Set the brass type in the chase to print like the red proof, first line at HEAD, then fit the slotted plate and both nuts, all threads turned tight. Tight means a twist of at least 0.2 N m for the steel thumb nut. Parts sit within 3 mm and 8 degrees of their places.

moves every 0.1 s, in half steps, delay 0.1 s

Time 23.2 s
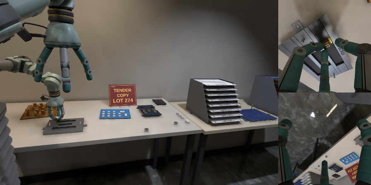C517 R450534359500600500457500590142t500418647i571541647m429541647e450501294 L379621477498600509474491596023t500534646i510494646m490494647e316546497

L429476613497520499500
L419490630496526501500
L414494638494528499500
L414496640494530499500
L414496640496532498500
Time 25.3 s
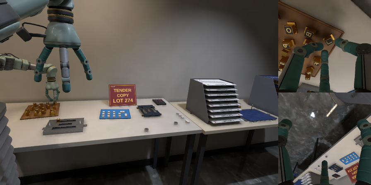C517 R450534360500600500457500590142t500418647i571541647m429541647e450501294 L336623549500600500523500597022t500534646i510494646m490494647e297545493

L499528496
L499528496
L498522497
L499516496
hold
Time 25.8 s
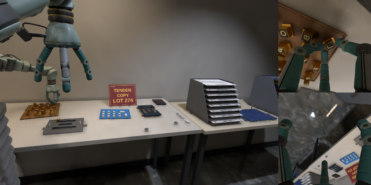C517 R450534360500600500457500590142t500418647i571541647m429541647e450501294 L336628549500600500523500597022t500534646i510494646m490494647e298546494

L501502497
hold
hold
hold
Lt500490500i492504496m508505496
Lt500485500
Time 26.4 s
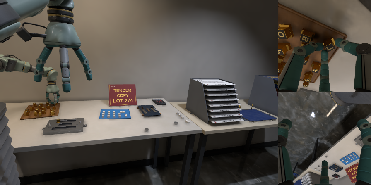C517 R450534360500600500457500590142t500418647i571541647m429541647e450501294 L336629549500600500523500597022t500534646i510494646m490494647e299546494

hold
Lt500484499i495503498m506503497
Lt500482497i492506496m510506494
Lt500480495i489510493m513510491
Lt500476490i488513491m513513489
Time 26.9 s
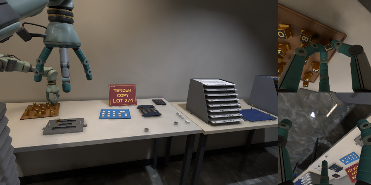C517 R450534359500600500457500590142t500418647i571541647m429541647e450501294 L336629549500600500523500597012t500524649i507494646m494493646e298546494

Lt500475487i488516489m512515489
Lt500477488i489517489m511517489
Lt500478488i490519489m510519489
hold
hold
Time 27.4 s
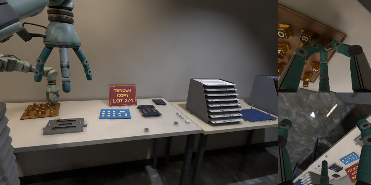C517 R450534360500600500457500590142t500418647i571541647m429541647e450501294 L336629549500600500523500597011t500523649i506494645m494494645e298546494

hold
L499482498
L499460498
L499424498
L498400497
L498412494
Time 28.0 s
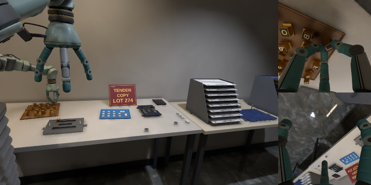C517 R450534360500600500457500590142t500418647i571541647m429541647e450501294 L336623549500600500523500597010t500525649i506496645m494496645e296544493

L498444494
hold
hold
hold
L499496498
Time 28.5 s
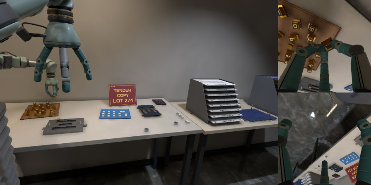C517 R450534360500600500457500590142t500418647i571541647m429541647e450501294 L336614549500600500523500597010t500525649i506496645m494496645e295543493

L509496484500498500500
L527494462502496499500
L555496431503492501500
L579496403503488501500
L596496382503484501500
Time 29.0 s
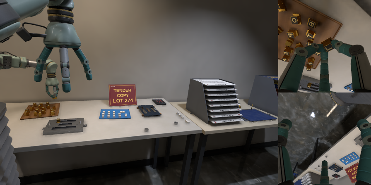C517 R450534360500600500457500590142t500418647i571541647m429541647e450501294 L341614543500600501520499598010t500525649i506496645m494496645e293543492

L604496372503480498500
L605496369503478498500
L606496368503478498500
L606496368504476499500
L606496368504476499500e575508522
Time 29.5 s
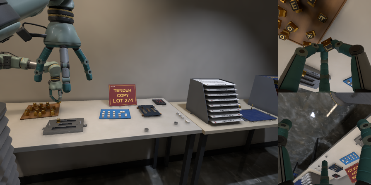C517 R450534360500600500457500590142t500418647i571541647m429541647e450501294 L362614518500600504507496600010t500525649i506496645m494496645e297543493

L607496369504476499500e591508520
L607496369504476499500
L606496371503476501500
L605498369503476501500
L605496369503476501500
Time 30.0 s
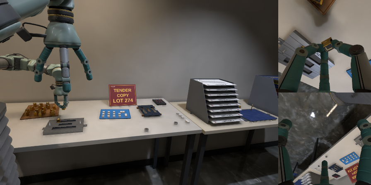C517 R450534360500600500457500590142t500418647i571541647m429541647e450501294 L383614493499600507491493599010t500525649i506496645m494496645e317546497

L606498368504478499500
L602498373504480499500
L595502383502482499500e643516476
L580506400502486499500
L563514421
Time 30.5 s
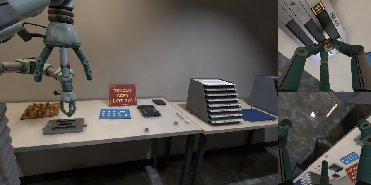C517 R450534360500600500457500590142t500418647i571541647m429541647e450501294 L404614469498600509477491597010t500525649i506496645m494496645e345549494

L541516446
L520512469500498500500
hold
hold
hold
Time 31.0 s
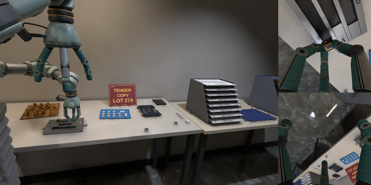C517 R450534359500600500457500590142t500418647i571541647m429541647e450501294 L411617460497600509474490596010t500525649i506496645m494496645e353552491

hold
L499520498500498500500
L499538498499498498500
L499548498
L499540498
L499528498
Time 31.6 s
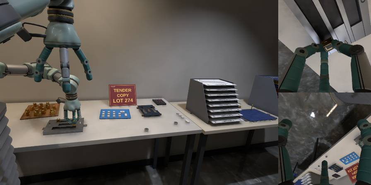C517 R450534359500600500457500590142t500418647i571541647m429541647e450501294 L411623460498600509473491596010t500525649i506496645m494496645e353556491

L499520498500500500500
L501514497
L501510497
hold
hold
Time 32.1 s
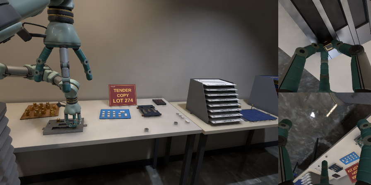C517 R450534359500600500457500590142t500418647i571541647m429541647e450501294 L411627460498600509473491596010t500525649i506496645m494496645e353558490

hold
L499500498t500510500i504498500m496498500
Lt500514498i507496500m493496500
L499498498t500511497i507495500m493495500
Lt500513498
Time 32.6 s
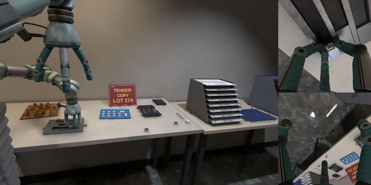C517 R450534359500600500457500590142t500418647i571541647m429541647e450501294 L411627460498600509473491596018t500532648i508496644m492496645e353558490

Lt500502499i500500501m500500501
Lt500497501i498501502
Lt500493500m503502501
L499498498t500495500i498501501m502501501
hold
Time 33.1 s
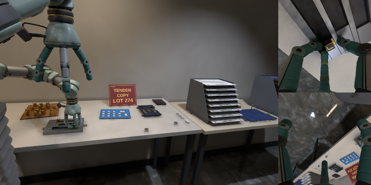C517 R450534359500600500457500590142t500418647i571541647m429541647e450501294 L412627460498600509473491596025t500536647i511493647m489494646e353558490

hold
Lt500499500
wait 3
L499480498
L494462502500498500500
L474448515500490500500
L448450533500480500500
